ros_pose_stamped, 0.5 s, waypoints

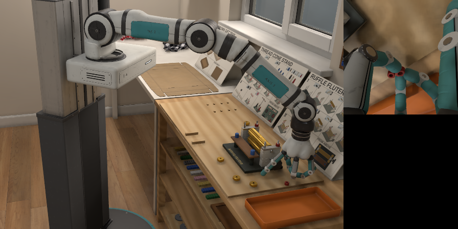R 768 54 32, 0 0 -100, 60 -80 0, 8, tips 0 -12 131, 97 -32 142, 7 10 131, -7 10 131, -100 -33 140. Base. Camera 838 -1254 792, -35 85 -40, 92 39 3
pose: {position: {x: 0.7678, y: 0.0540, z: 0.0325}, orientation: {x: 0.948, y: 0.319, z: 0.000, w: 0.002}}
gripper: {position: 0.0082}
thumb: {thumb_x: 0.0000, thumb_y: -0.0122, thumb_z: 0.1309}
index: {index_x: 0.0969, index_y: -0.0318, index_z: 0.1419}
middle: {middle_x: 0.0070, middle_y: 0.0097, middle_z: 0.1309}
ring: {ring_x: -0.0073, ring_y: 0.0098, ring_z: 0.1311}
little: {little_x: -0.1004, little_y: -0.0326, little_z: 0.1395}
base: {forward: 0.0000, left: 0.0000, turn_left: 0.000}

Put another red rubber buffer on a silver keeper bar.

pose: {position: {x: 0.7014, y: 0.0766, z: 0.1233}, orientation: {x: 0.948, y: 0.319, z: 0.003, w: -0.001}}
gripper: {position: 0.0000}
thumb: {thumb_x: 0.0000, thumb_y: -0.0066, thumb_z: 0.1265}
index: {index_x: 0.0998, index_y: -0.0328, index_z: 0.1397}
middle: {middle_x: 0.0037, middle_y: 0.0052, middle_z: 0.1271}
ring: {ring_x: -0.0037, ring_y: 0.0053, ring_z: 0.1272}
little: {little_x: -0.0955, little_y: -0.0310, little_z: 0.1427}
base: {forward: -0.0003, left: 0.0008, turn_left: 0.000}
